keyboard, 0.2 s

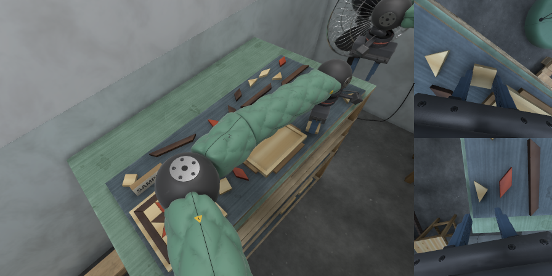R 474 556 655, 0 100 0, -79 0 62, 45. L 292 631 502, 0 100 0, -45 0 -89, 40. Camera 668, -10 79 60, 99 13 0

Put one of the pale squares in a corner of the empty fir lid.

R> a3 f8 s3 L> a4 r22 s2 q3 x9
